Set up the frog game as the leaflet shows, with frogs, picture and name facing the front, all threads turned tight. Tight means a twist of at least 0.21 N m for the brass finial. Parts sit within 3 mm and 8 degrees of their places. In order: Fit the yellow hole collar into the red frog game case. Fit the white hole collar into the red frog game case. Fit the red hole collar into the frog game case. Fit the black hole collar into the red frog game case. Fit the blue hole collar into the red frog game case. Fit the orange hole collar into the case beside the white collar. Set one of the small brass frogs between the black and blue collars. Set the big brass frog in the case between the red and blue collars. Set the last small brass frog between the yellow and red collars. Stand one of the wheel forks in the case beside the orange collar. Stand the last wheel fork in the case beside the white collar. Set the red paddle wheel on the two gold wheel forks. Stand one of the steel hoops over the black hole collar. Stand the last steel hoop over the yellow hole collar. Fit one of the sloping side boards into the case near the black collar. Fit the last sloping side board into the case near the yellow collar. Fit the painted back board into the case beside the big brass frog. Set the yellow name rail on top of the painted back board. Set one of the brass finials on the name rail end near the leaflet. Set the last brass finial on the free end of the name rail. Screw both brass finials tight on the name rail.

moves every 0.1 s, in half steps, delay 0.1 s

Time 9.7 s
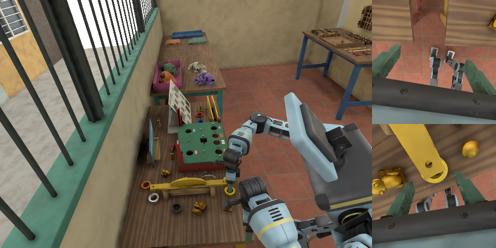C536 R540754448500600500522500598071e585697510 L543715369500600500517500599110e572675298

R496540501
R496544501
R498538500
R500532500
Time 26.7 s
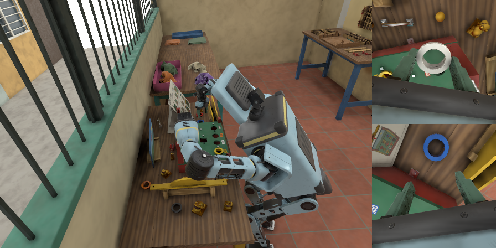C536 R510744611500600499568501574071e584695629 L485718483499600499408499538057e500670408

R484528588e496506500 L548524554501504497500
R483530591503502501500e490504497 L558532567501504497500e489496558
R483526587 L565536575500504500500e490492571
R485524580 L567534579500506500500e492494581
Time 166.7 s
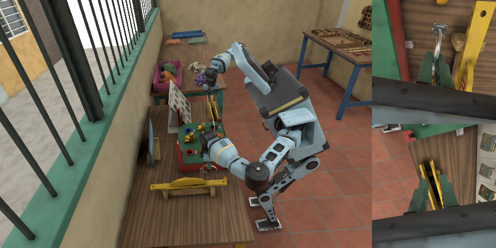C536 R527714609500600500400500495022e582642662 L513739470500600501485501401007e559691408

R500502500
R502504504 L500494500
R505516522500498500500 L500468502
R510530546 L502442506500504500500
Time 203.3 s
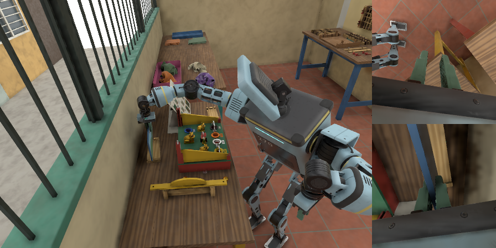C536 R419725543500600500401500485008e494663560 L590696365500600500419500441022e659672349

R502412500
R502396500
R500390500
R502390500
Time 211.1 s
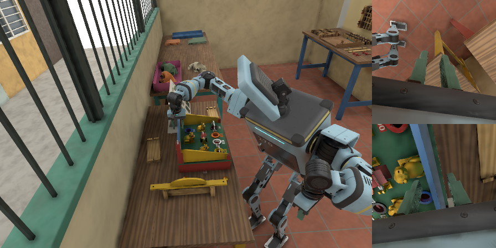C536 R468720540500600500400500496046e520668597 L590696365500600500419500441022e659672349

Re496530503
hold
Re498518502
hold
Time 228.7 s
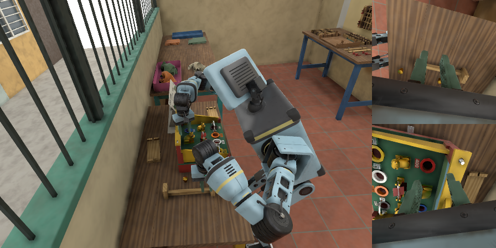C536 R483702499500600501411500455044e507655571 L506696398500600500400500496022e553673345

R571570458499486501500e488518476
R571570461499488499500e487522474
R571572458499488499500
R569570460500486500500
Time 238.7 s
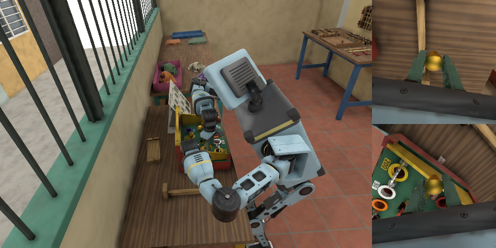C536 R513715491500600499439499421029e506658569 L491725436500600500489500401029e526680365

R447436566500494500500 L534444422500476500500
R448448576500494500500 L532442423499476499500
R451462582501494499500 L532444423500476497500
R453476591503494500500 L531442422499476499500
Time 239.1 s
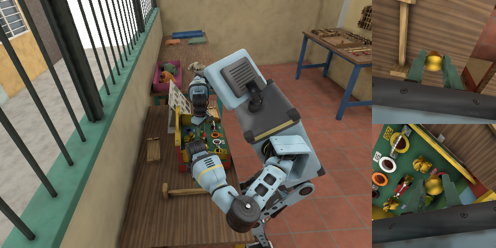C536 R503703504500600499442499419029e510656580 L497714421499600500505500400029e536677356

R457486595e537512569 L531444422499476499500
R459494596501496501500e540514566 L529448429500478500500
R459498599500496500500e542518562 L527452436500480500500
R459500599500496500500 L521464450499486499500
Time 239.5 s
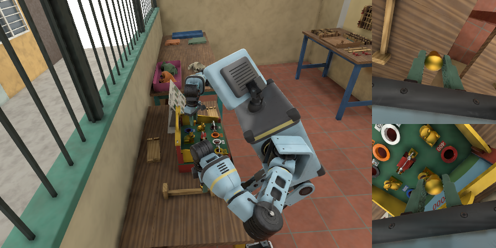C536 R492699527500600499446499416029e521660599 L505701403499600500524501403029e552673346

R459500599500496500500 L511474471499490499500
R459500599501496501500 L495488510500490500500
R460500598503496500500 L480496546500490500500e464478520
R459500596500496500500 L469502575499488499500e442464535
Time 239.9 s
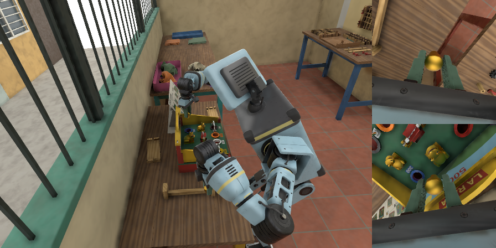C536 R483699548500600499448499414029e529665609 L506696400500600500533501405029e551671347

R459500599500496500500 L463502592500486500500e429466547
R459500599501496501500 L463504598500486500500
R460498598501496501500 L463502598501486501500e429472561
R462498591501496501500 L460502598501484501500e436464566
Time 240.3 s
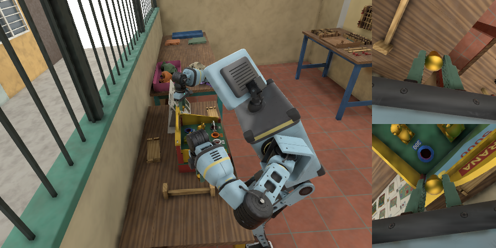C536 R475699567500600499451499413029e533667613 L499697417500600500541499409029e539666355

R466498584 L460502598501484501500e438468572
R473498564501498501500 L462502599501486501500e440474579
R482500545 L463502598500486500500
R491500522500498500500 L462502596500484500500
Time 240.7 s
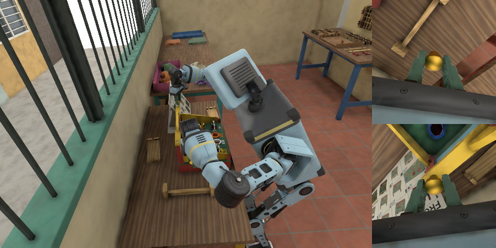C536 R468699587500600499453499412029e535668614 L490697442500600500552500415029e521658376

R497500506 L462504596501484501500
L463502598501486501500
L463502598500486500500
L460502598500486500500
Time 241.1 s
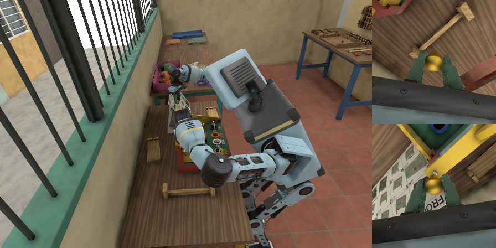C536 R467699588500600499453499412029e535668614 L482698463501600500562500421029e512657396

L462502596501486501500
L463502592501486501500
L466502584500486503500
L475502564500490503500
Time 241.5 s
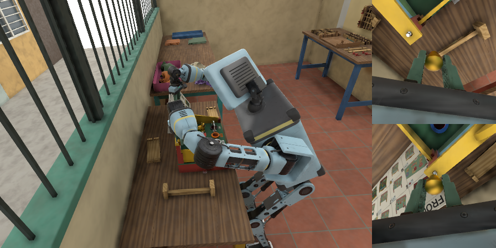C536 R467699588500600499453499412029e535668614 L475698481501600500569499428029e509656413

L483500543501494501500
L489500521
hold
hold
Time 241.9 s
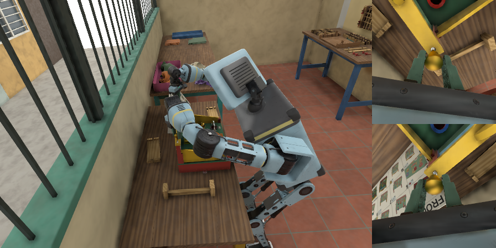C536 R467699588500600499453499412029e535668614 L471699492500600500573500431029e508657425

hold
R499510499503500500500 L500508500
R499520499 L501518501
R499520499 L500520500500498500500
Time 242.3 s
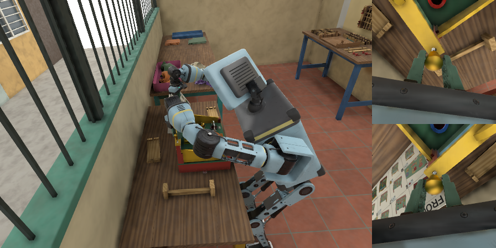C536 R467701588500600500453500412029e535669614 L471700492500600500573500431029e508658425

R500514500 L500516500
R500512500 L500514500
R500512500 L500512500
L500506500
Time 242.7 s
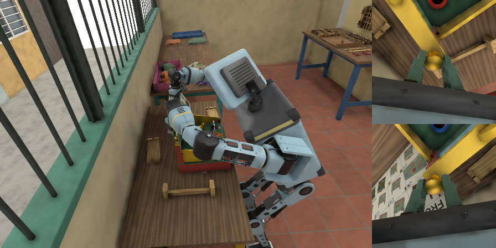C536 R467704588500600500453500412029e535670615 L471704492500600500573500432029e507659424

R501502499
hold
hold
R501502499500544500500e504496502 L500504500500542500500
R501502499500586500500 L500504500500584500500
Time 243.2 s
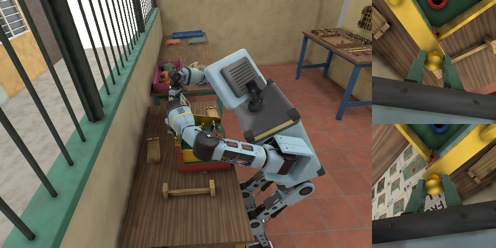C536 R467705588499600500450500414029e536670615 L471704492500600500571500429029e507660424

R501502499499602499500 L500504500501600501500
R501502499499604499500 L500504500501600501500
R503502497500606500500e503492500 L500504500500600500500
R503502497499606501500 L500504500500602500500
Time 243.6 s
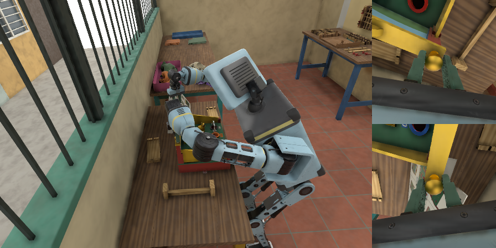C536 R466705588500600501404500472029e536669615 L471704492500600500506500400029e507662424

R503502497499604501500 L500504500501602501500
R503502497499604501500 L499504501501602501500
R504502499500604500500 L500504503500602500500
R504502499500604500500 L500504503500600500500
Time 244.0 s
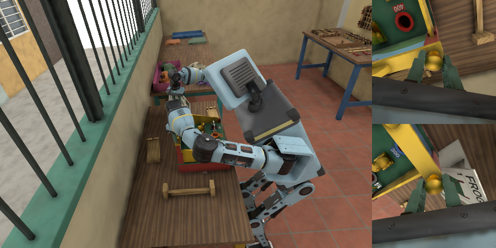C536 R466705588500600500412499548029e536669615 L471704492500600500435500424029e506663424

R504502499500604500500e504494502 L500504503501600501500
R504502499500604500500 L500504503501602501500
R504502499500606500500 L501504504500602500500
R504500499500606500500 L503504503500602500500
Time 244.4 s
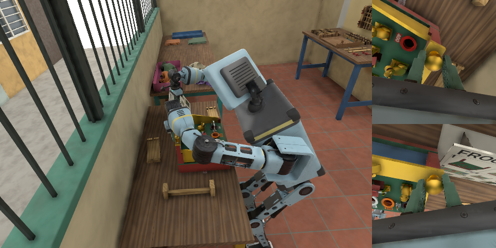C536 R466705588499600500471499596029e536669615 L470704492500600500401500488029e506665425

R504500499499604499500 L503504503501602501500
R506500497499604499500e503492500 L503504503500602500500
R504500496500604500500 L503504503500602500500
R504500496499604501500 L503504503500602500500
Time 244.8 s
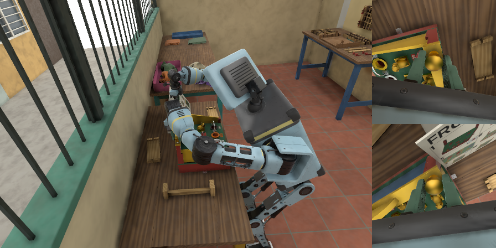C536 R466705588500600501547499588029e536668615 L470704492500600500419500559029e506666425

R504500496497604500500 L503504503500602500500
R504500496497604500500 L506504503500600500500
R504500496497606500500e504496502 L504504502500600500500
R504500496499604501500 L504504502500602500500
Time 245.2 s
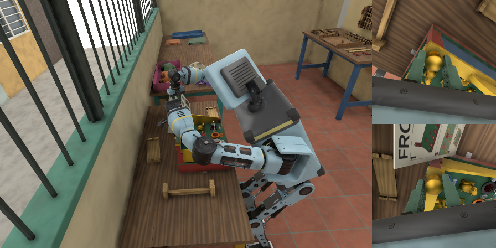C536 R466705588500600501596500530029e536667615 L470704492499600500481500598029e506667425

R504500496499604501500 L504504502500602500500
R503500497499604501500 L504504502500602500500
R503500497499604501500e504494502 L506504500499602499500
R503500497500598500500 L506504500499594499500
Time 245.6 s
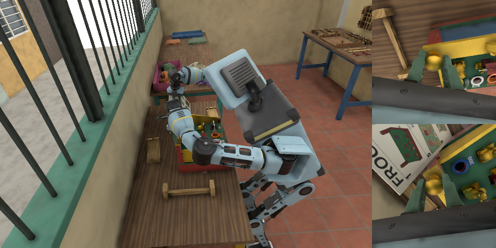C536 R466705588500600500589500454029e536667615 L470704492499600501553500585029e506668425

R503500497500562500500 L504504499499560499500
R503500497500522500500
L504504499500506500500
hold
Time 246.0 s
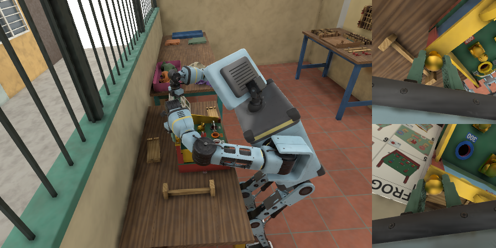C536 R467705588500600500566500425029e537667615 L470704492499600501579500561029e506668425

hold
R503500497500500500510 L504504499499500499510
hold
hold
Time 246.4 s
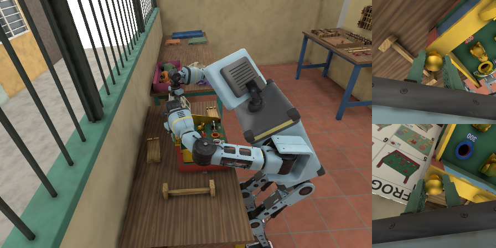C536 R467705588500600500566500425039e537667615 L471704492499600501580500560038e506668425

hold
hold
hold
R499500501500492500500 L499500499500492500500
R499500501500454500500 L499500499500454500500
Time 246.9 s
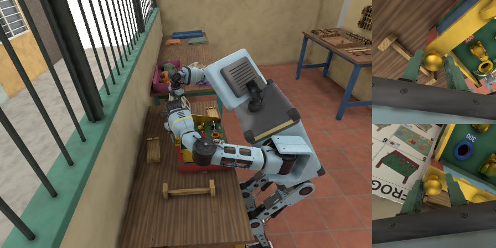C536 R467705588500600500568500426039e537667615 L471705492500600500578500562039e506668425

R499500499500414500500 L500500500500414500500
R500500500500396500500 L500500500500396500500
R500500500500392500500e500500500 L500500500500392500500
R500500500501390499500 L500500500500390500500
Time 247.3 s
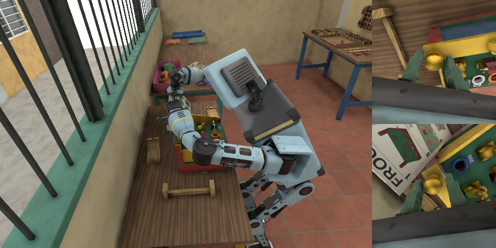C536 R467705588500600500599500489039e536667615 L471705492499600500518500598039e506668425

R500500500501390499500 L500500500501390499500e500490497
R500500500500390500500 L500500500501390499500
R500500500500390500500 L500500500500390500500
R500502500500390500500 L500500500500390500500
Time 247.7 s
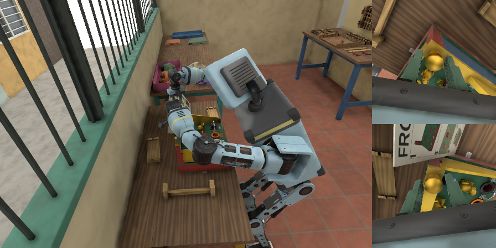C536 R467705588500600501575500566039e536668615 L471705492500600500440500580039e506666425

R500500500500390500500e500500500 L500500500500390500500
R500500500500390500500 L500500500500392500500
R500500500500390500500 L500500500500392500500
R500500500500392500500 L500498500500390500500
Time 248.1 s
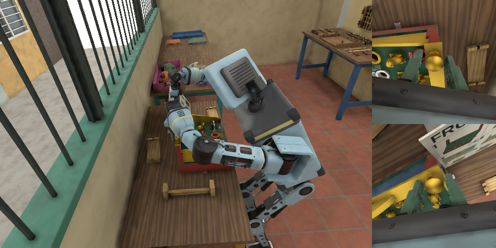C536 R467705588500600500502500600039e536669615 L471704492500600500400500510039e506665425

R500500500500392500500e500500500 L500500500500390500500
R500500500501390499500 L500500500500390500500
R500500500501390499500 L500500500500392500500
R500500500500390500500e500498500 L500500500501392501500e501486499
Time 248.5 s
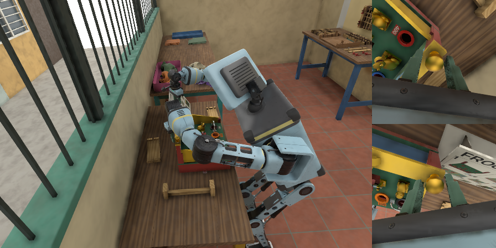C536 R467705588500600501428500569039e536669615 L471704492500600500425500434039e506664425

R500502500500390500500 L500500500501390501500
R500500500500390500500 L500500500500390500500
R500500500501390499500 L500500500501390499500
R500500500501392499500 L500500500501390499500
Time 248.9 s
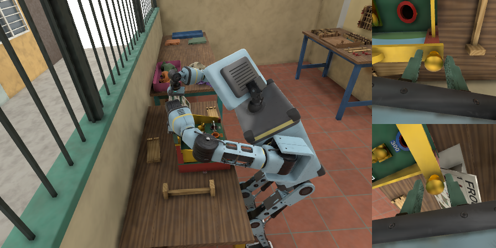C536 R467705588500600501400500494039e536670615 L471705492499600501498501400039e507662424

R500500500499392499500e499496499 L500500500500392500500
R500500500499390499500 L500500500500392500500
R500500500500390500500 L500500500500390500500
R500502500500390500500 L500500500501390499500
